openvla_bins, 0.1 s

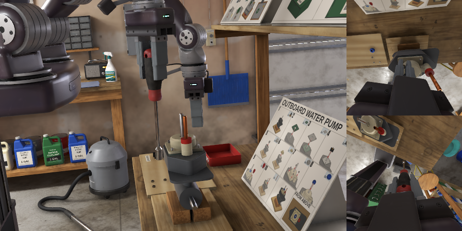R -40 -85 807, 6 97 23, 68 13 -72, 32. L 65 16 1082, 8 97 22, -12 23 -97, 9. Base. Camera 533, -7 -97 -23

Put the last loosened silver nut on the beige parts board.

128 128 128 128 128 128 62 122 126 144 128 128 128 0 128 128 128
